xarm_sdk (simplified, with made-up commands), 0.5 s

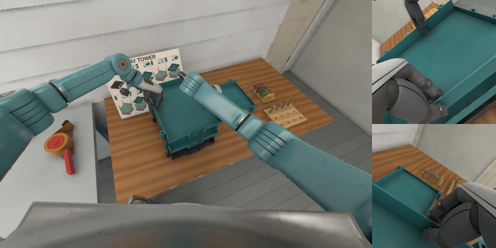R 572 -84 210, 23 7 -97, 43 -90 3, 0, tips 14 38 124, 24 52 125, 7 52 125. L 533 153 213, -15 6 -99, -41 90 12, 0, tips 16 -37 124, 26 -50 126, 6 -50 125. Base. Camera 104 2 715, 56 2 -83, 3 -100 0
right.set_servo_cartesian([571.9, -84.2, 209.7, 178.0, -13.6, 25.8])
right.set_gripper_position(0)
right.move_thumb(14.5, 38.5, 123.6)
right.move_index(23.6, 51.5, 125.1)
right.move_middle(6.6, 51.8, 124.8)
left.set_servo_cartesian([532.6, 152.7, 212.5, 172.9, -6.4, -154.5])
left.set_gripper_position(0)
left.move_thumb(15.9, -37.0, 124.3)
left.move_index(25.7, -49.7, 125.6)
left.move_middle(6.1, -50.4, 124.7)
base.move(0.0, 0.0, 0.0)

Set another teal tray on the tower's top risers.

right.set_servo_cartesian([572.0, -84.0, 201.4, 178.0, -13.6, 25.8])
right.move_thumb(14.8, 52.5, 118.5)
right.move_index(22.0, 45.4, 122.6)
right.move_middle(5.5, 45.8, 122.1)
left.set_servo_cartesian([532.8, 153.1, 203.8, 172.8, -6.4, -154.6])
left.move_thumb(18.3, -53.7, 118.2)
left.move_index(21.3, -39.4, 121.7)
left.move_middle(5.5, -44.9, 121.8)
